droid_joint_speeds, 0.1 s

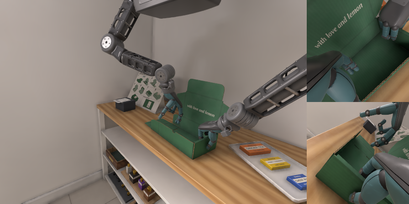R joints -9 53 -79 93 46 8 -52, 58 -169 823, 16 11 -98, 8 99 12, 4, tips 16 31 125, 24 50 125, 7 50 124, -11 44 56. L joints -28 24 -67 106 -31 -65 60, 18 11 893, -34 10 -93, -89 29 36, 94, tips 15 8 124, 24 -101 125, 6 -101 125, -10 -41 66. Torso joints 720. Base. Camera -507 -445 1185, 64 71 -29, 75 -67 3

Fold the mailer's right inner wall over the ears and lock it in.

[-0.02, 0.04, -0.01, 0.01, 0.00, 0.02, 0.00, 1.00, 0.000, -0.030, 0.015, 0.004, 0.012, 0.008, 0.000, 0.000, 0.000, 0.000, 0.000, 0.000, -0.01, -0.04, -0.02, -0.03, -0.02, 0.00, 0.01, 0.02, 0.000, 0.000, 0.000, 0.000, 0.000, 0.000, 0.000, 0.000, 0.000, 0.000, 0.000, 0.000, 0.000, -0.001, 0.013, 0.02]
